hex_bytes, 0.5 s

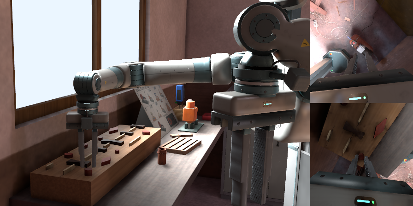R -205 404 1185, 1 100 0, 100 -1 9, 25. L 152 242 565, 0 100 0, -86 0 -51, 30. Base. Camera 528, 0 17 99, 100 -2 0

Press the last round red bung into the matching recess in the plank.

80480589F800800800FF9800800800800800800C4A800800800
